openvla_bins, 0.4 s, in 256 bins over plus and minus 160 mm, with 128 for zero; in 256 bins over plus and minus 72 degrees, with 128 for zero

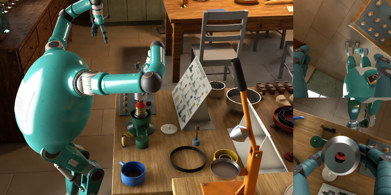R -33 -45 1793, -37 87 32, -43 -47 77, 63, tips 0 -43 145, 12 36 147, -12 37 146. L -286 -370 2112, 2 86 51, 58 41 -71, 126, tips 0 75 145, 12 -74 147, -12 -74 147. Base. Camera 1871, -2 -86 -51

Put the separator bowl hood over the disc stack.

128 159 147 128 128 128 97 128 128 128 128 128 128 128 128 128 128 128 128 128 128 128 255 128 128 128 128 128 128 128 128 128 128 128 128
